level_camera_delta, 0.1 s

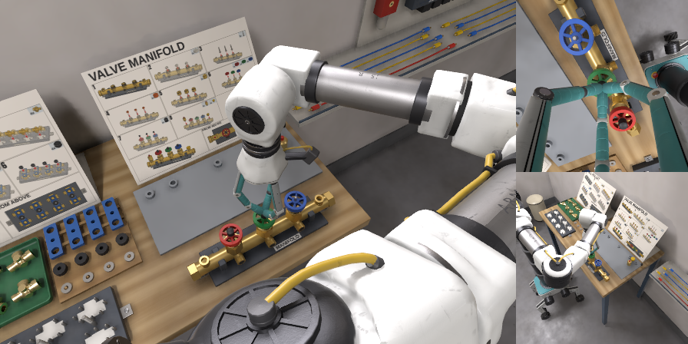R -9 630 363, 0 100 0, -47 0 -88, 0, tips 0 -5 200, 6 3 200, -4 3 201. Base. Camera 769, -3 81 59, 100 3 0

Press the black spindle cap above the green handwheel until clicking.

R500507500t500505498i494497497m508495497 B500500500
